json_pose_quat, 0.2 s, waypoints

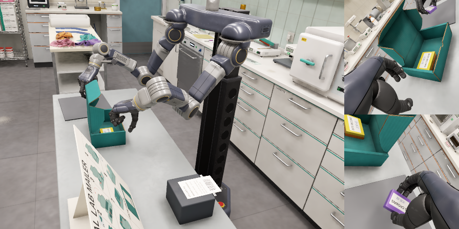R 547 -253 943, 3 0 -100, 86 51 3, 37, tips 15 20 124, 24 72 125, 6 72 125, -10 42 56, -22 42 51. L 580 186 996, 8 -15 -99, -48 86 -17, 44, tips 15 -18 124, 24 -76 125, 6 -77 125, -10 -41 66, -22 -39 60. Base. Camera 982 1011 1519, -54 -71 -46, -82 57 7
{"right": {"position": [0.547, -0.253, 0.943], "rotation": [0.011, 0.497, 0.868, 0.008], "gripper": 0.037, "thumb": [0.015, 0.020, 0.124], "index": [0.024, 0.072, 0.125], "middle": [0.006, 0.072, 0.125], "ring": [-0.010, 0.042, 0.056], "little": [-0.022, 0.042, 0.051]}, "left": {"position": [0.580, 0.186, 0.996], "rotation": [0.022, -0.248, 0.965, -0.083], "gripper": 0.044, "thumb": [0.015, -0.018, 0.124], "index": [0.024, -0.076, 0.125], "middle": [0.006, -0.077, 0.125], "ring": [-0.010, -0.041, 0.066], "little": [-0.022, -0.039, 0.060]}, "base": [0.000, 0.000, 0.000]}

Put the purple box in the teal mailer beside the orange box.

{"right": {"position": [0.529, -0.241, 0.947], "rotation": [0.013, 0.562, 0.827, 0.009], "gripper": 0.023, "thumb": [0.016, 0.034, 0.121], "index": [0.023, 0.065, 0.124], "middle": [0.007, 0.065, 0.123], "ring": [-0.011, 0.042, 0.056], "little": [-0.022, 0.041, 0.051]}, "left": {"position": [0.581, 0.186, 0.996], "thumb": [0.015, -0.017, 0.124], "little": [-0.021, -0.039, 0.060]}}
